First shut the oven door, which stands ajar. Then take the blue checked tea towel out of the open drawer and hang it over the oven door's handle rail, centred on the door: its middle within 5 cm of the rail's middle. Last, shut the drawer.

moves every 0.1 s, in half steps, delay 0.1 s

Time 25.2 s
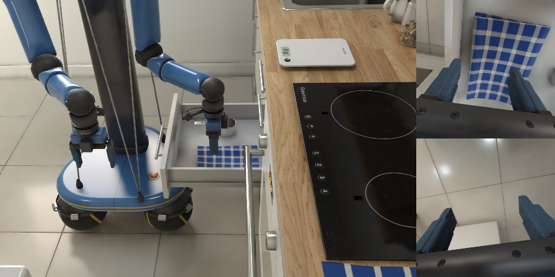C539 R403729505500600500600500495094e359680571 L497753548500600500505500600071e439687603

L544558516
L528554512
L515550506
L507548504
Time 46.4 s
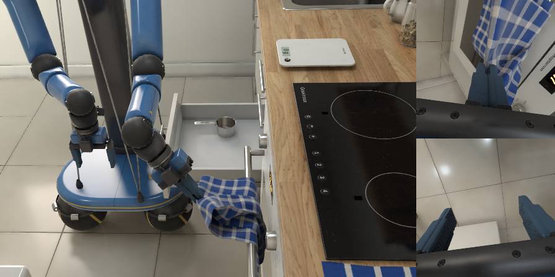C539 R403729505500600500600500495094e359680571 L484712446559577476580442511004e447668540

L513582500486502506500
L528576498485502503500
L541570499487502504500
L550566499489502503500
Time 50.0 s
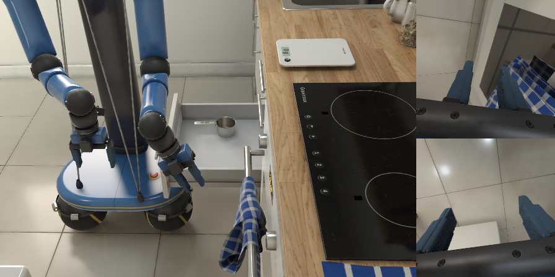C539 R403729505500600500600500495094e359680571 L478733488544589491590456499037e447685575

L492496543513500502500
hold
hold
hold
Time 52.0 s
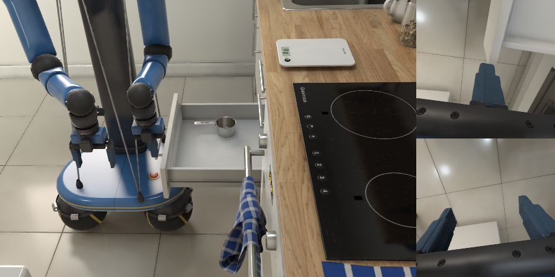C539 R403729505500600500600500495094e359680571 L442740531504600500600496495000e447687611

L479576541
L493586530
L506576523
L515560519
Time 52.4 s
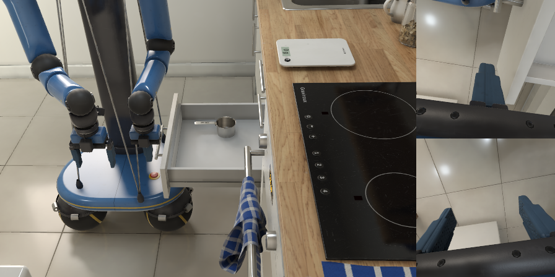C539 R403729505500600500600500495094e359680571 L438758539500600500600500495000e448686617

L529536510
L543518504
L559506499500500496500
L572502496501500489500
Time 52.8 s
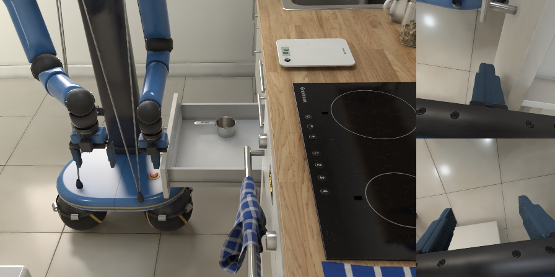C539 R403729505500600500600500495094e359680571 L445765541500600500600500495000e445685618

L590500495499500479500
L605502493498500472500
L611500494498500470500
L609500493498500470500
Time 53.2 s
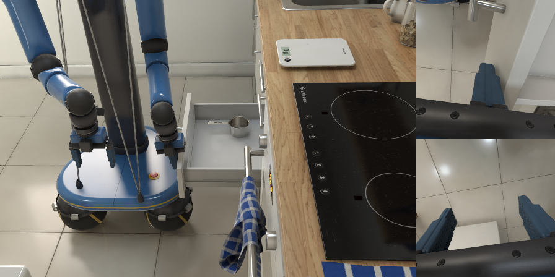C539 R403729505500600500600500495094e359680571 L466765540516599499599484495000e442686615

L609498493499500468500
L609498493499500468500
L611498494499500468500
L609496493498500470500
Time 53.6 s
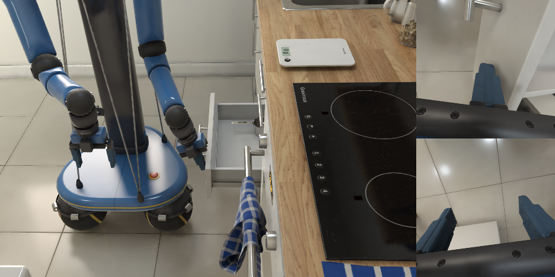C539 R403729505500600500600500495094e359680571 L490766538539592498592461495000e441687610

L609496493498500470500
L609496493499500468500
L607494492499500468500
L602494494498500472500
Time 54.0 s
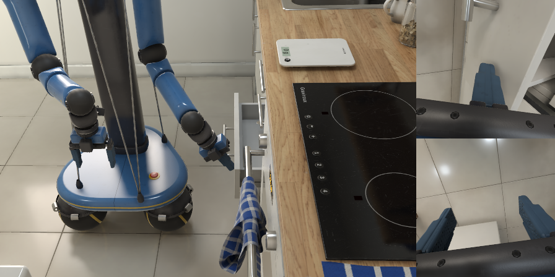C539 R403729505500600500600500495094e359680571 L515766537560580497580440496000e443688601

L584494494499500479500
L565496495500500487500
L550500499
L545500500
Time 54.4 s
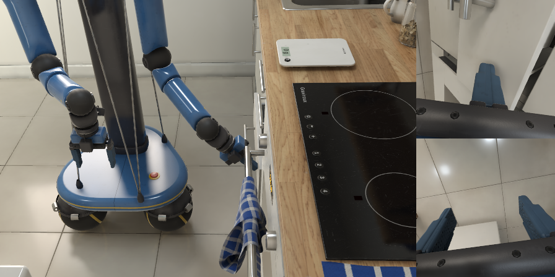C539 R403729505500600500600500495094e359680571 L532765536570571496571430496000e448688594

L541500499
L537500499501500498500
L522500500
hold
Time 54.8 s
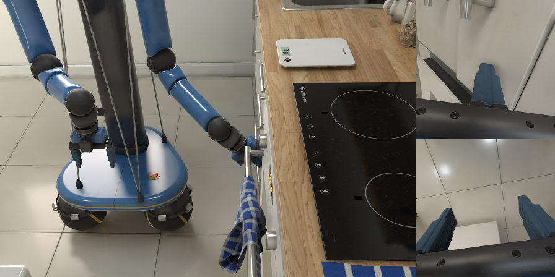C539 R403729505500600500600500495094e359680571 L541765535570571496571429496000e452687590

hold
hold
hold
hold
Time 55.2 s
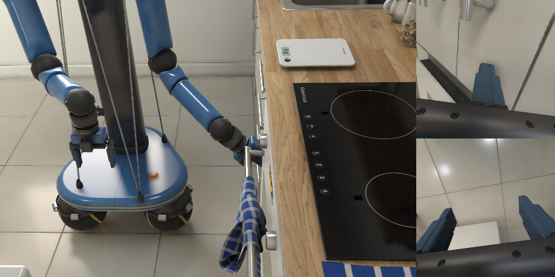C539 R403729505500600500600500495094e359680571 L541765536571571496571429496000e452687591

L498500499
hold
hold
hold
L467486499500500500540
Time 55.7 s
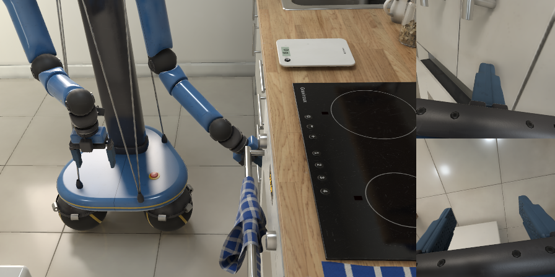C539 R403729505500600500600500495094e359680571 L541765535571571496571429496000e452687591

L434474498500500500540
L423470497500500500540
L426468496498500499540
L425470497500500500540
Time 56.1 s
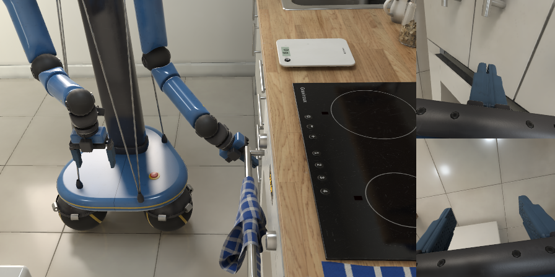C539 R403729505500600500600500495094e359680571 L525758535571571496570429496016e444688600

L431474498500500500540
L458484499500498500540
L487494500499498502540
L501500498499500502535
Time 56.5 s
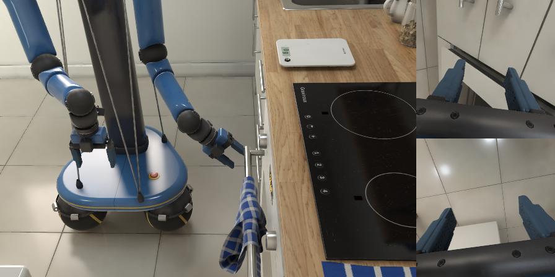C539 R403729505500600500600500495094e359680571 L515755534571571497571429497074e442687605

hold
L500500500
hold
hold
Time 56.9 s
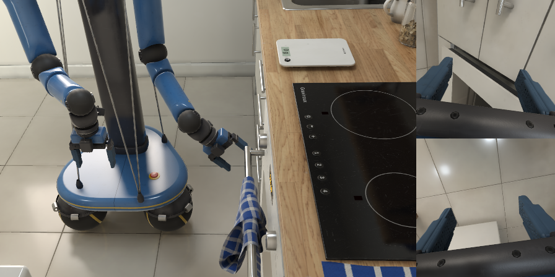C539 R403729505500600500600500495094e359680571 L516755534570571496571430497094e442687605

hold
hold
hold
hold
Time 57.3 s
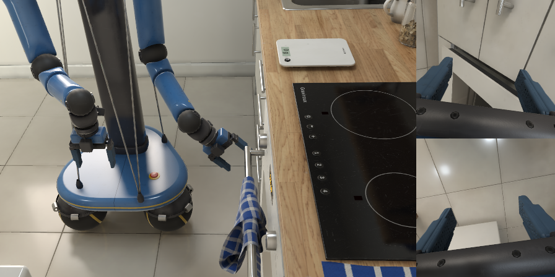C539 R403729505500600500600500495094e359680571 L516755534570571496571430497094e442687605

hold
hold
hold
hold
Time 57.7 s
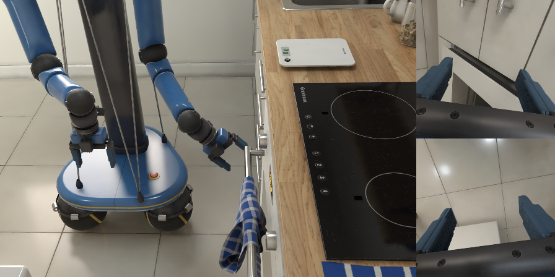C539 R403729505500600500600500495094e359680571 L516755534570571496571430497094e442687605

done
